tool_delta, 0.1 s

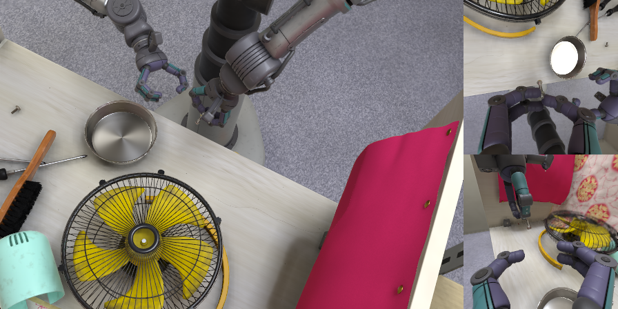R 4 734 466, 50 19 -85, -82 -22 -53, 33, tips 0 -23 84, 8 22 85, -8 22 85. L 61 726 433, -33 95 2, -80 -28 53, 0, tips 0 7 84, 8 -5 85, -8 -1 84. Camera 913, 14 89 44, 99 -15 0

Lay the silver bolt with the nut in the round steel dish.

R486535462489498502500t500500500i500500500m500500500 L503511513498501513500t500498498i500504498m500500500
